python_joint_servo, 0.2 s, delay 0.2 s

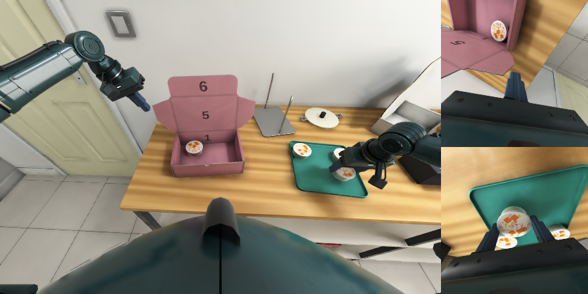R joints 50 80 -69 108 68 -64 37, 425 -417 57, 24 -4 -97, 9 100 -2, 66. L joints 80 46 -73 75 93 -80 33, 584 252 196, 17 -33 -93, -7 94 -35, 0. Torso joints 449. Base. Head 0 49. Camera 108 0 534, 66 0 -75, 0 -100 0
right.servo_j([0.869, 1.389, -1.197, 1.884, 1.187, -1.112, 0.648])
right.gripper.move(0.066)
left.servo_j([1.398, 0.808, -1.268, 1.315, 1.631, -1.402, 0.576])
left.gripper.move(0.000)
torso.move(0.449)
base.move(0.000, 0.000, 0.000)
head.move(0.000, 0.850)

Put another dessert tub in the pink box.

right.servo_j([1.004, 1.270, -1.166, 1.977, 1.185, -1.332, 0.756])
right.gripper.move(0.063)
left.servo_j([1.396, 0.808, -1.269, 1.315, 1.630, -1.399, 0.575])
torso.move(0.450)
